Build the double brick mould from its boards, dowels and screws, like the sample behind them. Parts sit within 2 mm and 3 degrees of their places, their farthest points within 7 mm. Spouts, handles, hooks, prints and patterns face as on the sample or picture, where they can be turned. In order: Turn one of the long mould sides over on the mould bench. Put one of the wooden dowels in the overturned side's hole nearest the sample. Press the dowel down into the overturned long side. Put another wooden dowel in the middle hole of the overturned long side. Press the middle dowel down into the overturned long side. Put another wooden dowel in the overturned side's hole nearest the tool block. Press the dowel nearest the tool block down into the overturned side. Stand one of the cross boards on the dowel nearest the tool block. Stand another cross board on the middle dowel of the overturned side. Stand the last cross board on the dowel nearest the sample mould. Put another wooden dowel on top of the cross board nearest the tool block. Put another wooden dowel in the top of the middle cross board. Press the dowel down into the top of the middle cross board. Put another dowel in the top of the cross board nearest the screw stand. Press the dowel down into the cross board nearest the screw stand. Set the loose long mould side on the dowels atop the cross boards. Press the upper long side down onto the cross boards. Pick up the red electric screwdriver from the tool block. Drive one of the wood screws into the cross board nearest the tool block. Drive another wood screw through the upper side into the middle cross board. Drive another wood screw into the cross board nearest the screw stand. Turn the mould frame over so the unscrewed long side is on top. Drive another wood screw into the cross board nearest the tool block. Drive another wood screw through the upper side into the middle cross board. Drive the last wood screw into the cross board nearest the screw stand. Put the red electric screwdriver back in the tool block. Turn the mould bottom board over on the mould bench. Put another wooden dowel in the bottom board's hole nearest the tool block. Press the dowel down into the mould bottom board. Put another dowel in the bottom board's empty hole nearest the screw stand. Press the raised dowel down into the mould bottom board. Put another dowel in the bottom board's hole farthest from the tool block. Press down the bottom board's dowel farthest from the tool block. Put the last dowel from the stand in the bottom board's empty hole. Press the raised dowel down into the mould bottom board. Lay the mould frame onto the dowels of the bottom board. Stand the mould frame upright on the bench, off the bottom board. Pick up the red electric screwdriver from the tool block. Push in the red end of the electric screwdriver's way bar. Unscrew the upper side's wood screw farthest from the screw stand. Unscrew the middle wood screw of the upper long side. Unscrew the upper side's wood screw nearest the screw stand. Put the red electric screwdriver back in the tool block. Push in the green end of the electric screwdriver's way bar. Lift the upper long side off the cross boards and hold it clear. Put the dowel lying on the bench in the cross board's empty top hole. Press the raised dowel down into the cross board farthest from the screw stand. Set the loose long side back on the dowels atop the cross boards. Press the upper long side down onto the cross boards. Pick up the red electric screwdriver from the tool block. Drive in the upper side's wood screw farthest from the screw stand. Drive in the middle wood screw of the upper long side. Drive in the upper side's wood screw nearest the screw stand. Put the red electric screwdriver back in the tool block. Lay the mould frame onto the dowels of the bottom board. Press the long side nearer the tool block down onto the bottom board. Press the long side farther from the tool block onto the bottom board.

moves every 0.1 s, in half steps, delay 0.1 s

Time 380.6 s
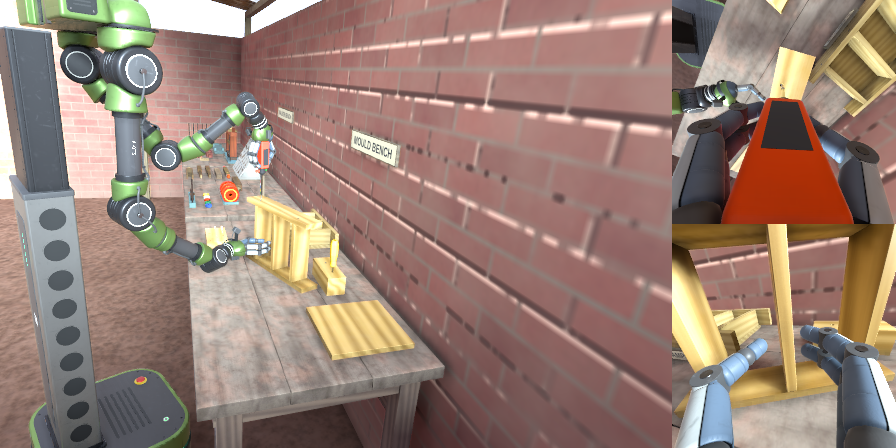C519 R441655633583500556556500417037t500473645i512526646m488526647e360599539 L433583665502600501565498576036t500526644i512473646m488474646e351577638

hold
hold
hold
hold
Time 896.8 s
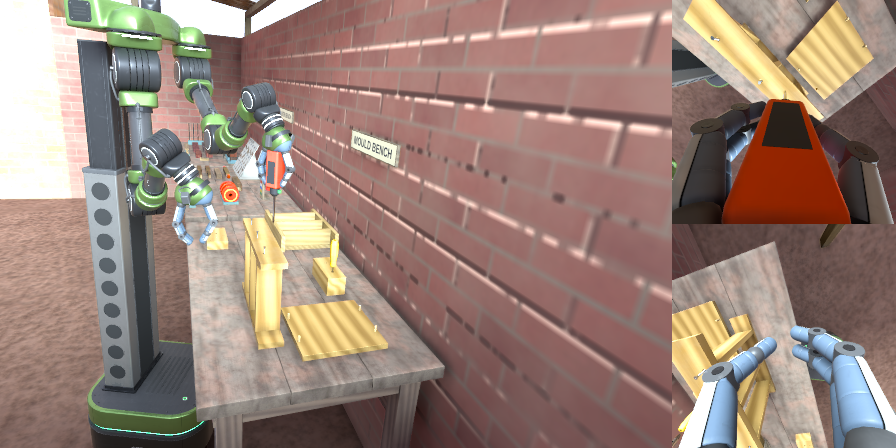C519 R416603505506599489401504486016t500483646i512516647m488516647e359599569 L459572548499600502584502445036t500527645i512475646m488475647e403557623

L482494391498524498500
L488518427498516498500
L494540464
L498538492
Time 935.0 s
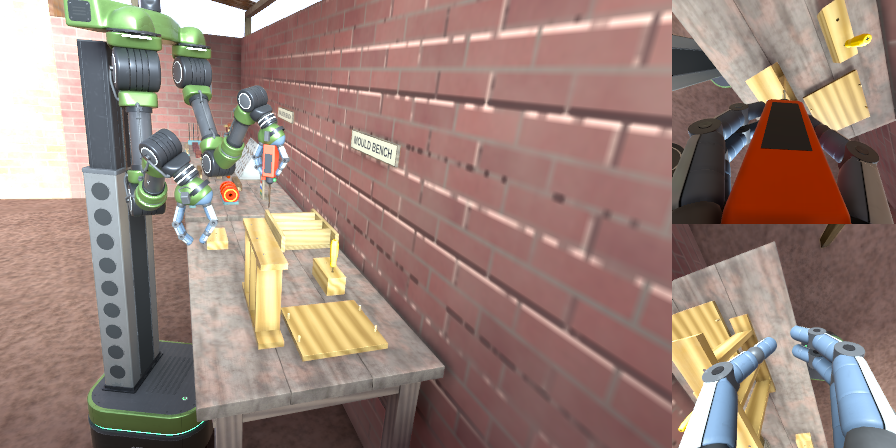C519 R416603505506599489401504486016t500483646i512516647m488516647e359599568 L452577601499600501597501474035t500526644i512474646m488474646e395583649

L586572561500468498500
L582578559500470498500
L579582557502470498500
L579586555502472498500
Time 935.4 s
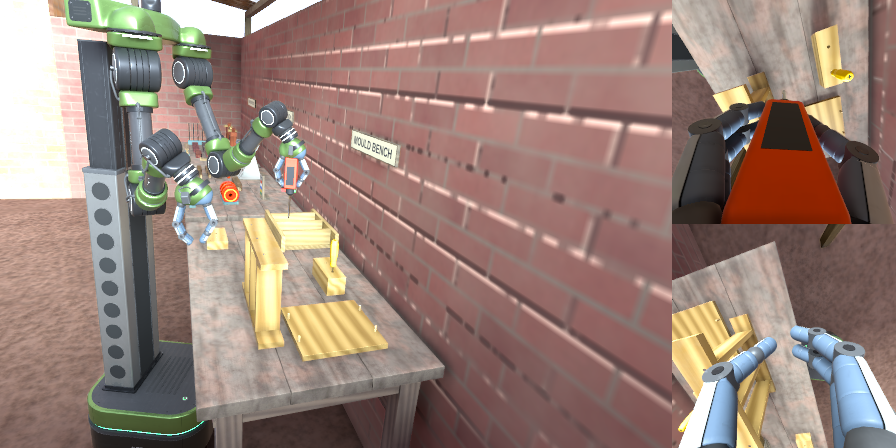C519 R416603505506599489401504486016t500483646i512516647m488516647e359599568 L468589611499600500600501494035t500526644i512474646m488474646e398585657

L579588555500474498500
L577588556500474498500
L577586556500474498500
L577584556500474498500
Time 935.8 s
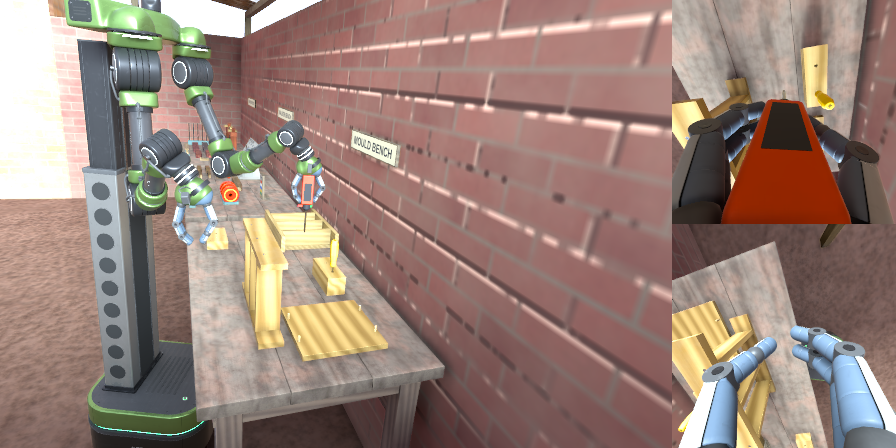C519 R416603505506599489401504486016t500483646i512516647m488516647e359599568 L482605621499600501599501511035t500526644i512474646m488474646e400586662

L579582555500476498500
L575580552500476498500
L567578546500480498500
L544576531500486498500
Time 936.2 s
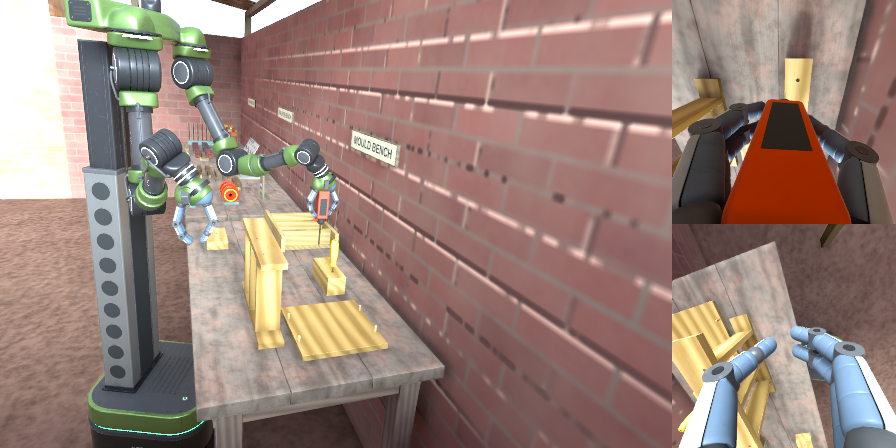C519 R416603505506599489401504486016t500483646i512516647m488516647e359599568 L496620630498600501597501526035t500526644i512474646m488474646e406584665

L521570517
L504548506
hold
hold
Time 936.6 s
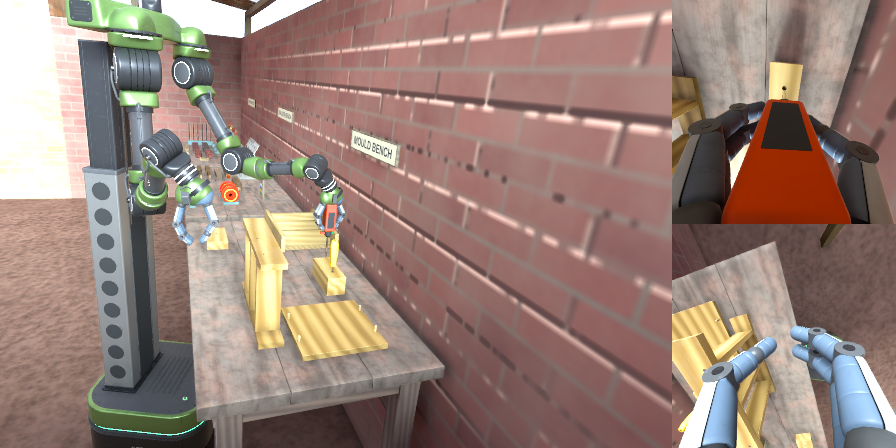C519 R416603505506599489401504486016t500483646i512516647m488516647e359599568 L502633634499600501595501532035t500526644i512474646m488474646e408582666

L496496500498500498500
hold
hold
L498502502
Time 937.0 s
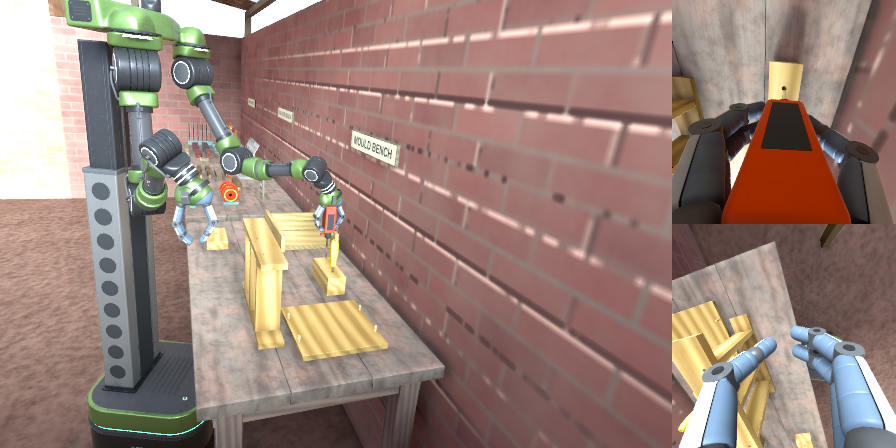C519 R416603505506599489401504486016t500483646i512516647m488516647e359599568 L502634634499600500595500532035t500526644i512474646m488474646e408583666

L498508502
L496512502
L496514500
L496514500
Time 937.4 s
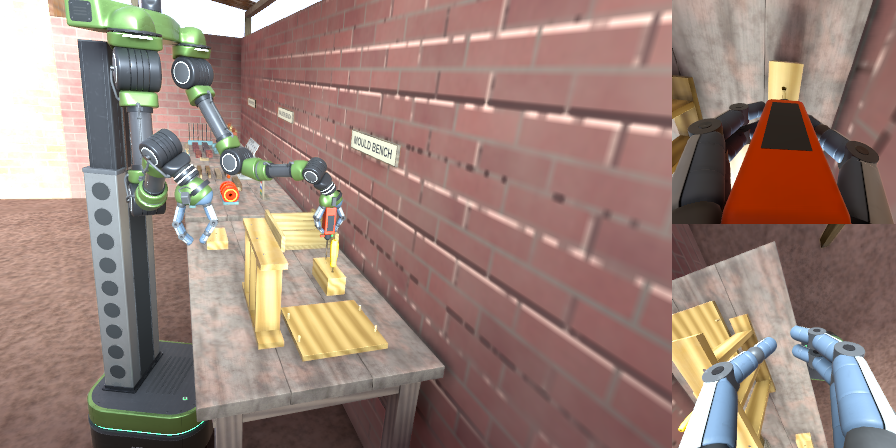C519 R416603505506599489401504486016t500483646i512516647m488516647e359599568 L502635634499600500595500532035t500526644i512474646m488474646e408583666

L498514502
L498514502
L498514502
hold
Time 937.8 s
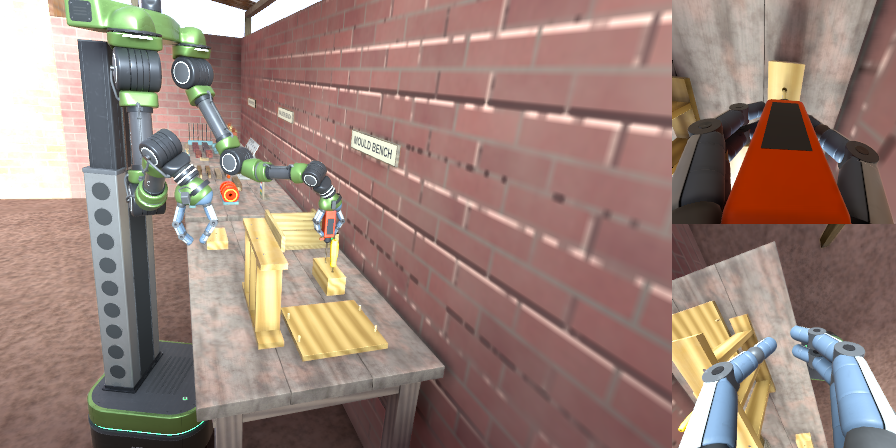C519 R416603505506599489401504486016t500483646i512516647m488516647e359599568 L502638634499600500595501532035t500526644i512474646m488474646e408583666

hold
hold
hold
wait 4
L498512502
